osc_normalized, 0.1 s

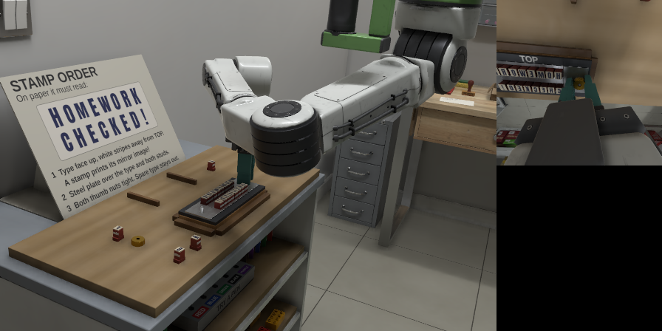R 654 71 62, 0 0 -100, 27 -96 0, 22. Base. Camera 184 1010 487, 42 -84 -35, -88 -47 7

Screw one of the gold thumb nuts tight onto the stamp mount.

[0.000, 0.000, 0.000, -0.001, -0.002, -0.345, 0.74, 0.000, 0.000, 0.000]
